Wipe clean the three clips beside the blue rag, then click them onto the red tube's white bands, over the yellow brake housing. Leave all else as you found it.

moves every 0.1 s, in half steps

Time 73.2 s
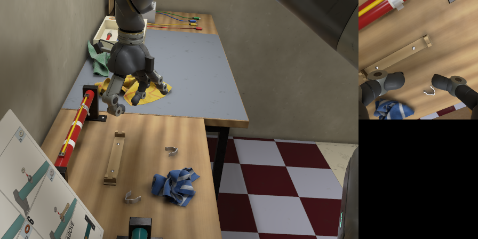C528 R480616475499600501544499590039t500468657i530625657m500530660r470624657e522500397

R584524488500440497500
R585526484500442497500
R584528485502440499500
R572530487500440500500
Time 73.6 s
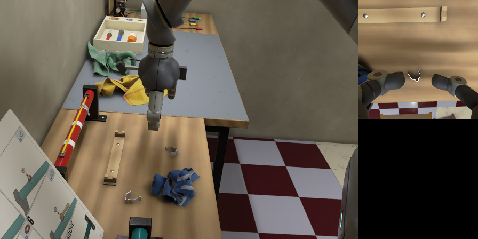C528 R498621472499600502499498600039t500468657i530625657m500530660r470624657e530491400

R559530490499444498500
R537528495500458497500
R516524497502474499500
R506514498500488500500
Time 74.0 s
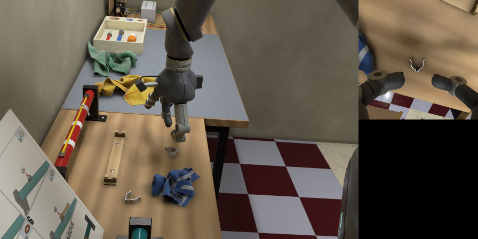C528 R507628471499600502466497594039t500468657i530625657m500530660r470624657e536488405

hold
hold
hold
R498524501
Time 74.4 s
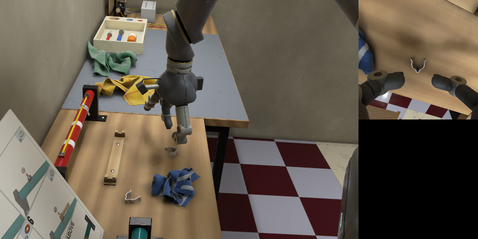C528 R507628471499600502465498594039t500468657i530625657m500530660r470624657e536489406

R498548501
R498558501
R497554500
R499542498
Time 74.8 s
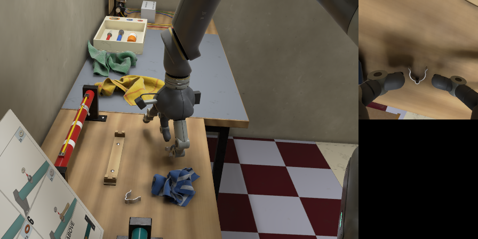C528 R507639471499600501465498594039t500468657i530625657m500530660r470624657e532495410

R500528500
R500514500
hold
hold
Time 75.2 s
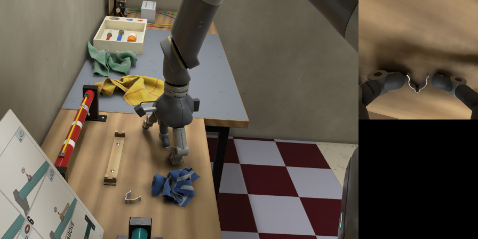C528 R507643471499600502465498594039t500468657i530625657m500530660r470624657e532498412

Rt500504501m500496501
Rt500505501
Rm500495500
Rt500504500m500495500
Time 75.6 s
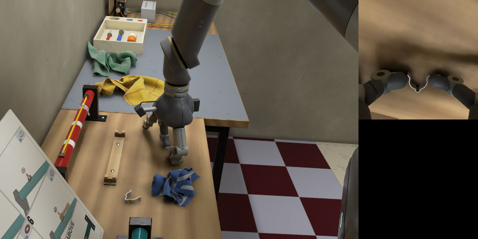C528 R507643471499600502465498594031t500472658i530625657m500526660r470624657e532498412

Rm500495500
Rm500495500
Rt500503500m500495500
Rt500499500m500498499
Rt500501499i500497503m500496498r500494505
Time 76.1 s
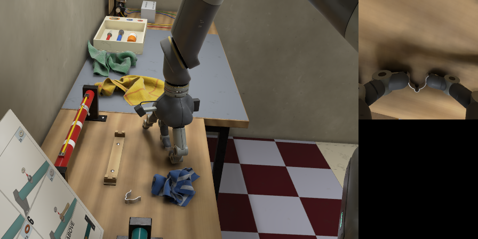C528 R507643471499600502465498594025t500473658i530625657m500522661r470624657e532498412

Ri500492506m500496497r500493506
Rt500503499i500491508m500495498r500492506
Ri500492506r500492506
Ri500492506r500492506
